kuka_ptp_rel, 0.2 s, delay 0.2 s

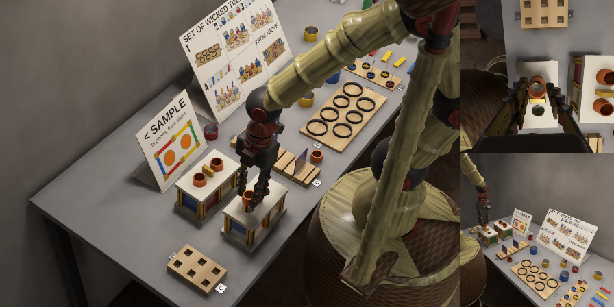R joints -29 -20 38 124 10 35 -75, 306 184 163, -1 11 -99, 100 9 0, 34. Torso joints 254. Base. Camera -300 985 1398, 44 -52 -74, -75 -66 2

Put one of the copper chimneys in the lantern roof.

PTP_REL {A1 0.02, A2 0.00, A3 0.20, A4 0.15, A5 0.10, A6 -0.37, A7 -0.15}
GRIP(24.8)
